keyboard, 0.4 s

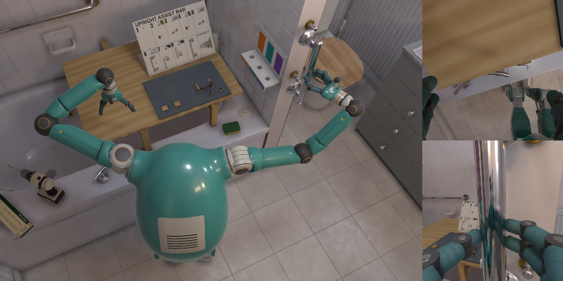R 447 1159 1048, -69 -1 73, 73 -1 69, 24, tips 0 -21 145, 12 21 146, -12 20 146. L -415 1356 998, 0 100 0, 100 0 7, 126, tips 0 75 145, 12 -74 147, -12 -74 147. Base. Camera 2329, 2 85 53, 100 -2 0

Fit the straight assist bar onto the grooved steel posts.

R> d5 f1 w3 x14 index 0 -1 -1
